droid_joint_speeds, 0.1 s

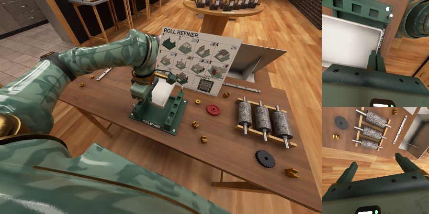R joints 132 65 -102 98 -119 109 -125, 524 -378 1146, 33 0 -94, 79 54 28, 110. L joints 79 47 -66 131 135 -134 40, 377 183 974, 1 0 -100, -100 0 -1, 2. Torso joints 294. Base. Camera 150 28 1319, 53 23 -82, 40 -92 0

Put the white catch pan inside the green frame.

[0.00, 0.00, 0.00, 0.00, 0.00, 0.00, -0.01, 0.00, -0.58, -0.12, 0.16, -0.05, -0.43, -0.13, -0.04, 1.00, -0.001, 0.000, 0.000, 0.00]
